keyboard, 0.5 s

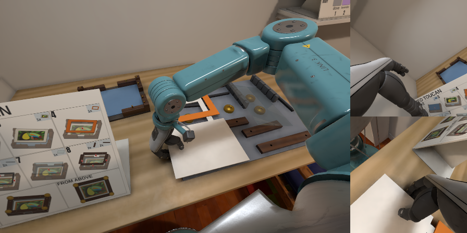R -1 429 227, 52 85 13, -82 53 -20, 28, tips 15 26 125, 24 68 125, 6 69 125. L -298 -24 77, -15 95 27, 44 31 -84, 96, tips 15 12 123, 21 -106 124, 4 -106 125. Base. Head -28 49. Camera 459, 0 75 66, 100 0 0

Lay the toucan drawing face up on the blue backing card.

R> r6 x1 thumb 0 3 1 index 0 -2 0 middle 0 -3 0
